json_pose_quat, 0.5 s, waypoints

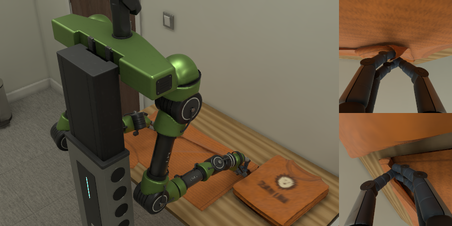R 486 -238 817, 64 1 -76, -74 26 -62, 0, tips 0 -6 146, 12 2 147, -12 6 147. L 383 267 833, 74 1 -67, -1 100 0, 0, tips 0 3 146, 12 -7 147, -12 1 146. Base. Camera -701 -1036 2109, 55 60 -58, 74 -67 0
{"right": {"position": [0.486, -0.238, 0.817], "rotation": [0.275, -0.571, 0.746, -0.204], "gripper": 0.000, "thumb": [0.000, -0.006, 0.146], "index": [0.012, 0.002, 0.147], "middle": [-0.012, 0.006, 0.147]}, "left": {"position": [0.383, 0.267, 0.833], "rotation": [0.407, -0.006, 0.913, 0.003], "gripper": 0.000, "thumb": [0.000, 0.003, 0.146], "index": [0.012, -0.007, 0.147], "middle": [-0.012, 0.001, 0.146]}, "base": [0.000, 0.000, 0.000]}

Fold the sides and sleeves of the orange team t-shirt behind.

{"right": {"position": [0.485, -0.237, 0.817], "thumb": [0.000, 0.023, 0.127], "index": [0.012, -0.020, 0.134], "middle": [-0.012, -0.018, 0.134]}, "left": {"position": [0.382, 0.268, 0.831], "thumb": [0.000, -0.026, 0.127], "index": [0.012, 0.017, 0.134], "middle": [-0.012, 0.021, 0.134]}}
